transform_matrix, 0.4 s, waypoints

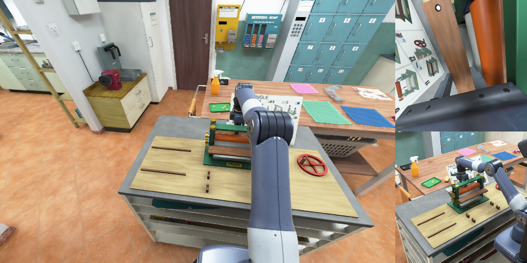R 654 43 128, -14 0 -99, -99 0 14, 45. Base. Camera 25 165 662, 75 10 -66, 14 -99 0
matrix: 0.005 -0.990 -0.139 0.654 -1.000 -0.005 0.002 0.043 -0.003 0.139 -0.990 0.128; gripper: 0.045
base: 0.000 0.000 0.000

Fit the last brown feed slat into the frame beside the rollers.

matrix: 0.006 -0.990 -0.139 0.654 -1.000 -0.006 0.002 0.043 -0.002 0.139 -0.990 0.124; gripper: 0.036
